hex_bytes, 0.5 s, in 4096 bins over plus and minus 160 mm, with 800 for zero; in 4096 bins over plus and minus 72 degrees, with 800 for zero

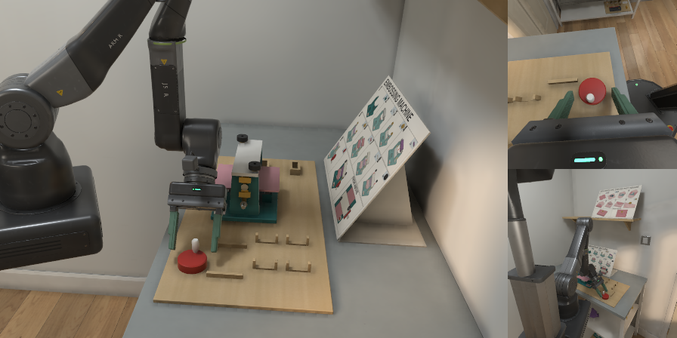R -101 556 797, -4 77 -64, -100 0 7, 72. Base. Camera 600, 1 44 90, 100 -3 0

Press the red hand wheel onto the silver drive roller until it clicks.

7FF7FB928800800800593800800800
